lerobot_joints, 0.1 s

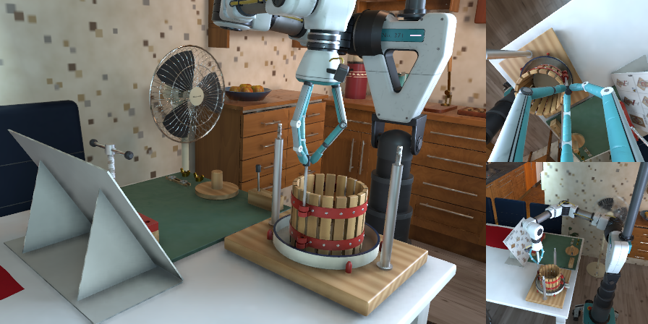R joints 100 20 -94 82 -85 91 -53, 549 15 1013, 4 -4 -100, 43 -90 5, 9, tips 0 -8 199, 10 6 199, -11 6 199. Torso joints 364. Base. Camera 1263 419 1234, -75 -60 -28, -63 78 2
{"j1.pos": 100.4, "j2.pos": 19.7, "j3.pos": -94.2, "j4.pos": 82.5, "j5.pos": -85.2, "j6.pos": 90.8, "j7.pos": -53.1, "grip.pos": 5, "thumb_x.pos": 0.0, "thumb_y.pos": -8.3, "thumb_z.pos": 198.8, "index_x.pos": 10.5, "index_y.pos": 6.3, "index_z.pos": 198.7, "middle_x.pos": -10.7, "middle_y.pos": 6.4, "middle_z.pos": 199.2, "t1.pos": 363.7, "forward.pos": 0.0, "left.pos": 0.0, "turn_left.pos": 0.0}

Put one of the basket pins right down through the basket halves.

{"j1.pos": 99.9, "j2.pos": 19.9, "j3.pos": -94.5, "j4.pos": 82.9, "j5.pos": -85.6, "j6.pos": 90.3, "j7.pos": -52.8, "grip.pos": 0, "thumb_x.pos": 0.0, "thumb_y.pos": 1.7, "thumb_z.pos": 195.4, "index_x.pos": -4.7, "index_y.pos": -1.6, "index_z.pos": 192.7, "middle_x.pos": 6.1, "middle_y.pos": -1.9, "middle_z.pos": 192.2, "t1.pos": 363.7, "forward.pos": -0.1, "left.pos": 0.1, "turn_left.pos": 0.0}
